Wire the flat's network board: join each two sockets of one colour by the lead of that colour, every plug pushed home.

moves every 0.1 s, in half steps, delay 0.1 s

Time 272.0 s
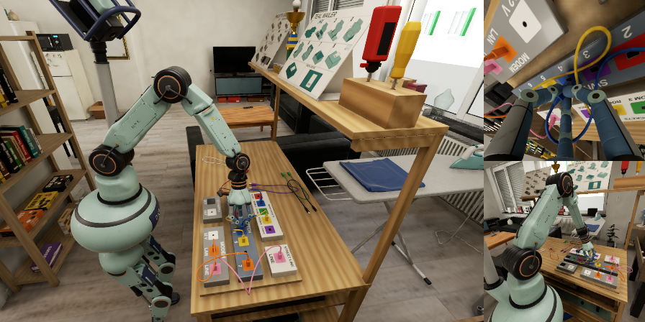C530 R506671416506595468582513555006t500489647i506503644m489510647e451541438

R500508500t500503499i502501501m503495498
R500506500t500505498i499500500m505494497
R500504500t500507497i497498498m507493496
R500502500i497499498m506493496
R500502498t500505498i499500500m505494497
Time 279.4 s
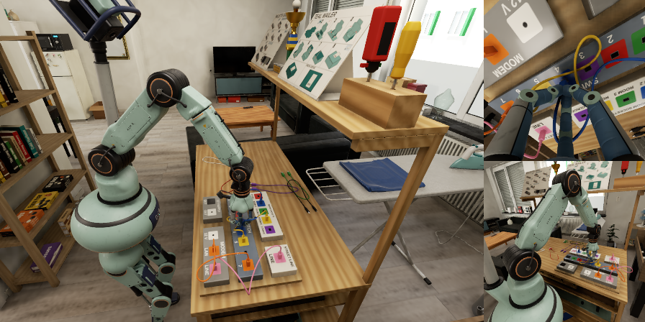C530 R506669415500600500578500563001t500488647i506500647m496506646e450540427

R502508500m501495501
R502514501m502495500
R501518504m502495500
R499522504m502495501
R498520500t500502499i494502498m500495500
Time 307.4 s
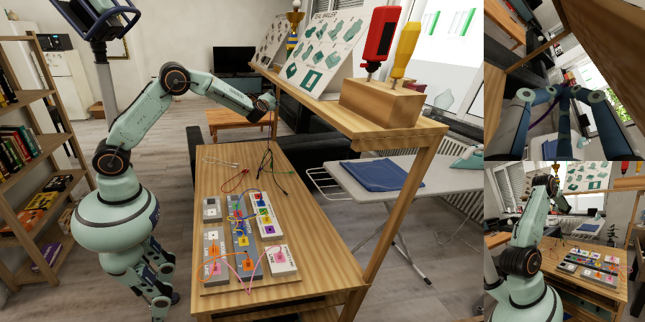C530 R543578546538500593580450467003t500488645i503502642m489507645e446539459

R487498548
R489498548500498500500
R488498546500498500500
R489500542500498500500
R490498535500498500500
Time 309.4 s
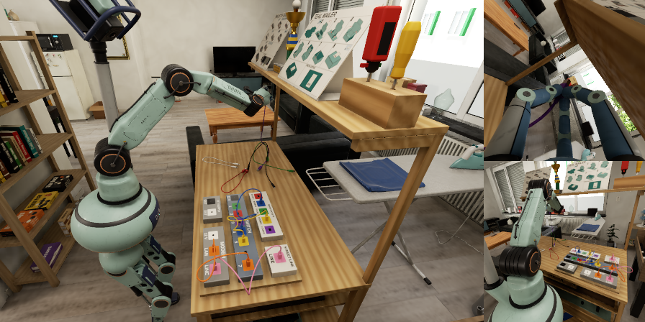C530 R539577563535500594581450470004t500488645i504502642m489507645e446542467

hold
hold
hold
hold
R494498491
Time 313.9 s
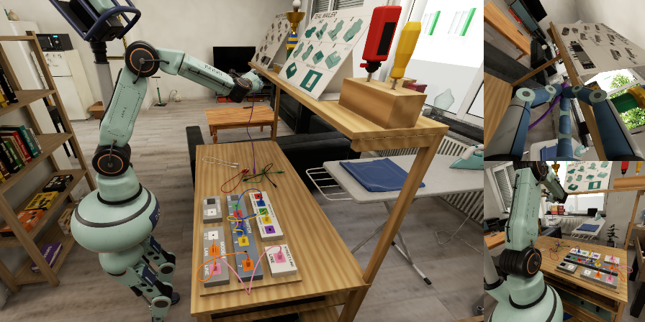C530 R522554537532500595582450472005t500487645i505503642m489508645e425523450

hold
hold
hold
hold
hold
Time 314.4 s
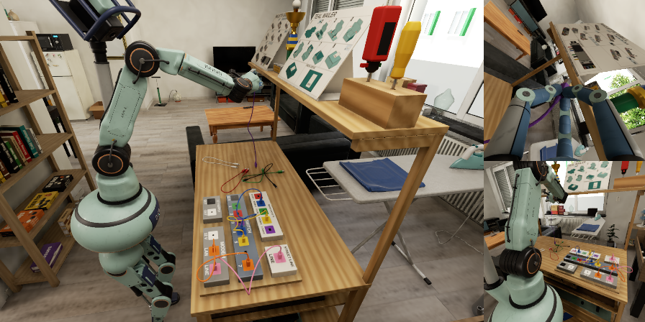C530 R522554537532500595582450472005t500487645i505503642m489508645e425523450

hold
hold
hold
hold
hold
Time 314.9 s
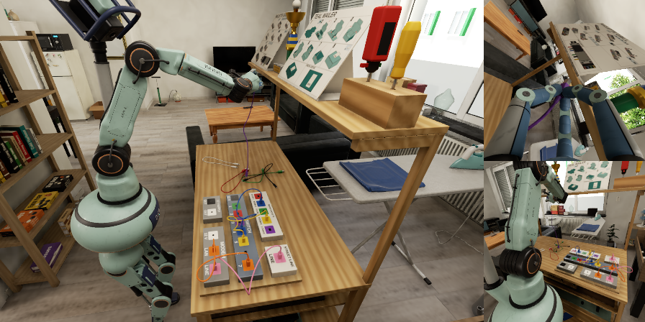C530 R522554537532500595582450472005t500487645i505503642m489508645e425523450

hold
hold
hold
hold
hold
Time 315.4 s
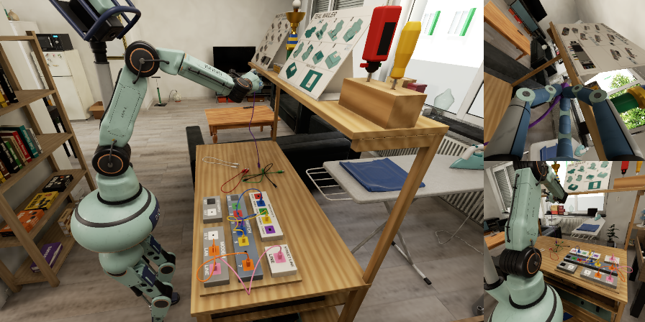C530 R522554537532500595582450472005t500487645i505503642m489508645e425523450

hold
hold
Rt500508496m505491496
hold
hold
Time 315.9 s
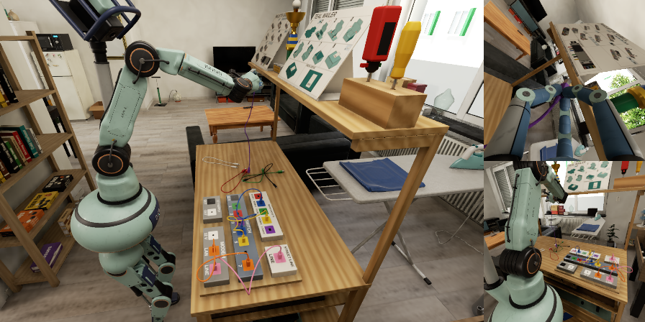C530 R522554537532500595582450472005t500487645i505503642m488507645e425523450

hold
hold
hold
hold
hold
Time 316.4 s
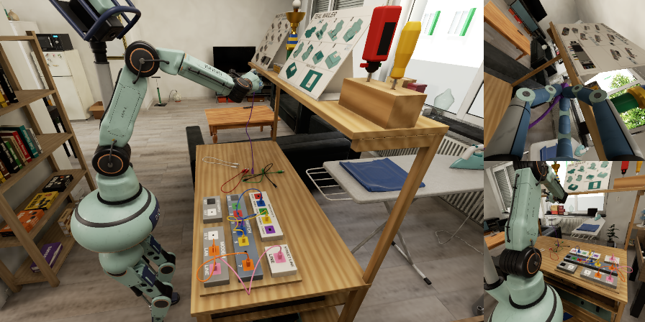C530 R522554537532500595582450472005t500487645i505503642m488507646e425523450

hold
hold
hold
hold
hold
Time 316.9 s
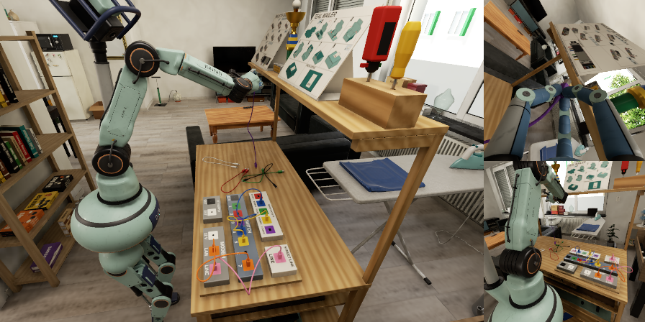C530 R522554537532500595582450472005t500487645i505503642m488507646e425523450

hold
hold
hold
hold
hold
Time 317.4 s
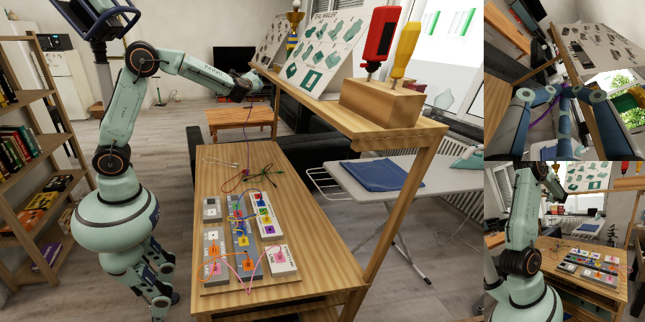C530 R522554537532500595582450472005t500487645i505503642m488507646e425523450

hold
hold
hold
hold
hold
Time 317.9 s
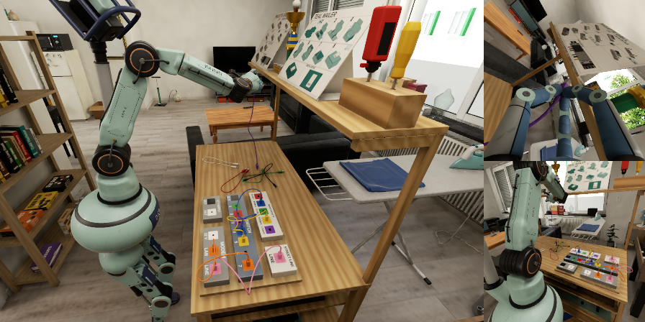C530 R522554537532500595582450472005t500487645i505503642m488507646e425523450

hold
hold
hold
hold
hold
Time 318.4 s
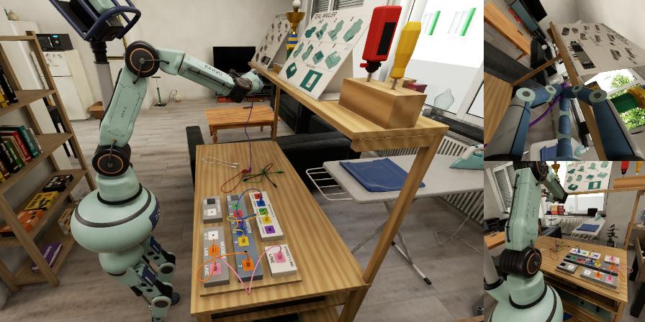C530 R522554537532500595582450472005t500487645i505503642m488507646e425523450

hold
hold
hold
hold
hold
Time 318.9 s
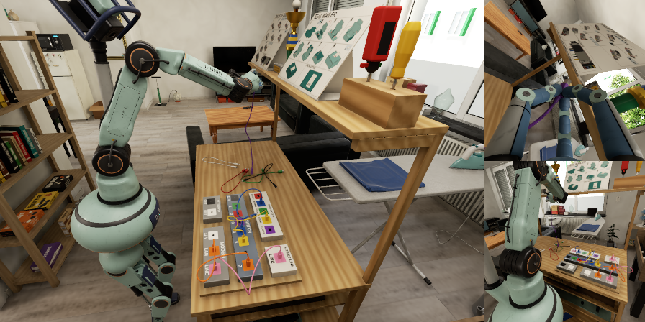C530 R522554537532500595582450472005t500487645i505503642m488507646e425523450

hold
hold
hold
hold
hold
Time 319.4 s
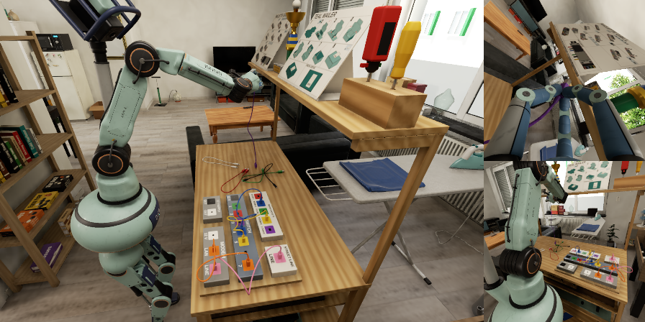C530 R522554537532500595582450472005t500487645i505503642m488507646e425523450

hold
hold
hold
hold
R484500500498502500500
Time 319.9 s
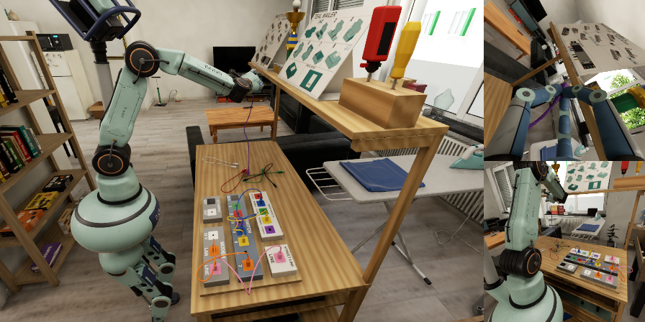C530 R522554537532500595582450472005t500487645i505503642m488507646e425523450

R463500500496502501500
R445498501492504502500
R433500501491504504500
R420504502491504504500i499499500m508492495
R414508502489506505500
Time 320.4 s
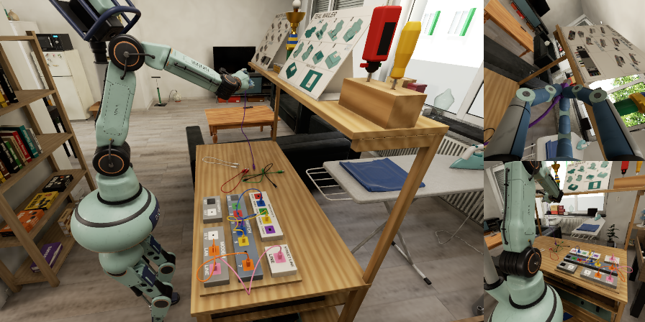C530 R505555538536508593582450472005t500487645i504502642m488507645e411516447

R414512500487506505500t500510495i497498499m509490494
R413518498487504505500t500511494i496498497m511489492
R415524495485502506500t500513493i496498497m513487490
R418528490485502508500t500514492i494497496m515486489
R423534485483504508500t500515491i493496495m517484487
